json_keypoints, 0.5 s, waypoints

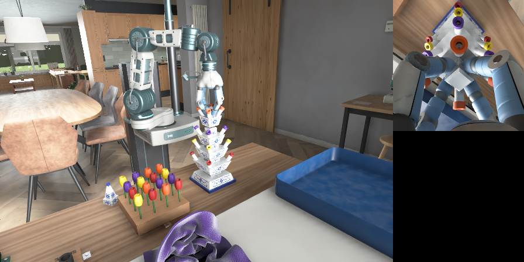R 450 34 1065, 0 0 -100, 1 100 0, 22, tips 0 -20 157, 21 0 157, 0 21 157, -20 0 157. Base. Camera 1204 -551 1306, -78 53 -32, 58 82 -5
{"arm": {"points": [450.3, 33.8, 1185.3, 449.9, 12.5, 1065.4, 450.3, 54.5, 1065.2], "thumb": [0.0, -19.6, 157.3], "index": [21.0, 0.0, 157.0], "middle": [0.0, 21.4, 157.4], "ring": [-20.1, 0.0, 156.8]}, "base": [0.0, 0.0, 0.000]}

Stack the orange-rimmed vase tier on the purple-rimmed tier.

{"arm": {"points": [450.3, 32.5, 1168.9, 450.9, 19.1, 1048.8, 451.1, 46.3, 1048.9], "thumb": [0.0, -3.6, 149.6], "index": [-0.9, 0.0, 144.7], "middle": [0.0, -1.6, 144.9], "ring": [1.7, 0.0, 145.4]}}
